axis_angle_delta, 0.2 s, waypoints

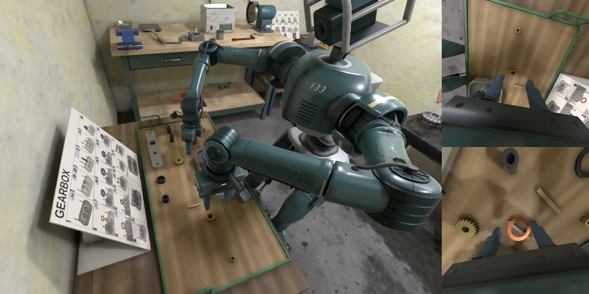R 448 -178 25, 0 0 -100, -57 -82 0, 62. L 482 203 168, 0 0 -100, 100 0 0, 46. Base. Camera 622 505 676, -31 -67 -68, -93 36 7

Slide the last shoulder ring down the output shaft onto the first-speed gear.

right position: 0.2 0.2 0.0
left position: 0.0 -0.1 0.0; rotation: 0.72 0.45 0.53 0.7
base: 0.0 0.0 0.0
